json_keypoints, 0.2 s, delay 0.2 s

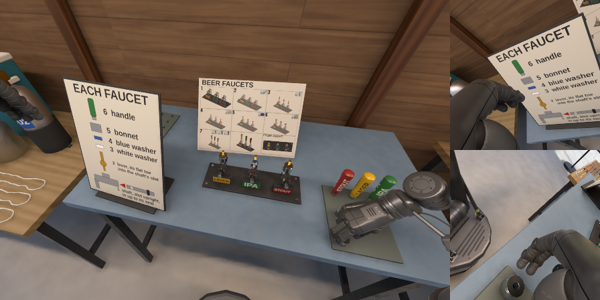R 221 -394 52, 0 0 -100, 6 100 0, 38, tips 15 20 125, 24 73 125, 6 74 125, -10 40 66, -21 39 59. L 340 269 424, 0 0 -100, -100 0 0, 96, tips 15 12 123, 21 -106 124, 4 -106 125, -13 -107 122, -28 -104 102. Base. Head -9 45. Camera 70 -14 619, 69 -11 -71, -16 -99 0
{"right": {"points": [221.4, -393.6, 172.1, 219.3, -423.4, 52.2, 222.7, -365.0, 52.0], "thumb": [14.9, 20.1, 124.8], "index": [24.0, 73.5, 125.4], "middle": [6.2, 73.6, 125.3], "ring": [-9.9, 40.2, 65.8], "little": [-21.4, 39.0, 59.4]}, "left": {"points": [339.8, 269.3, 543.8, 281.9, 268.9, 423.7, 397.9, 269.0, 423.9], "thumb": [15.1, 12.0, 123.1], "index": [21.1, -105.7, 124.2], "middle": [4.0, -106.2, 125.3], "ring": [-12.5, -106.9, 121.5], "little": [-28.1, -104.4, 102.2]}, "base": [0.0, 0.0, 0.000], "head": [-0.163, 0.794]}

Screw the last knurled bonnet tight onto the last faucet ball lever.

{"right": {"points": [221.7, -393.9, 153.0, 219.6, -423.7, 33.2, 223.0, -365.2, 32.9], "thumb": [15.0, 19.9, 124.8], "index": [23.8, 72.9, 125.4], "middle": [6.1, 73.0, 125.2], "ring": [-9.9, 40.3, 65.9], "little": [-21.3, 39.2, 59.2]}, "left": {"points": [340.0, 269.4, 543.8, 282.0, 268.9, 423.8, 398.0, 269.0, 423.8]}}
